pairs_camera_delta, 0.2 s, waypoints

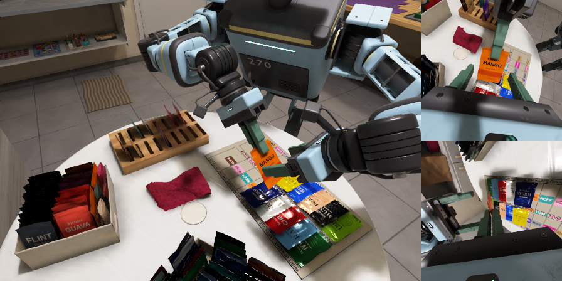R 110 17 564, 47 88 7, -46 17 87, 5. L 147 41 528, -46 18 87, 75 -44 49, 76. Base. Camera 570, 0 -75 -66

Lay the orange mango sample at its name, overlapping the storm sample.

R: position x=+0 y=+0 z=+0 rotation rx=+0.0 ry=-0.1 rz=+0.0 grip=+1 | L: position x=-3 y=+3 z=+8 rotation rx=+0.5 ry=+0.1 rz=+0.7 | base forward=+0 left=+0 turn_left=+0.0
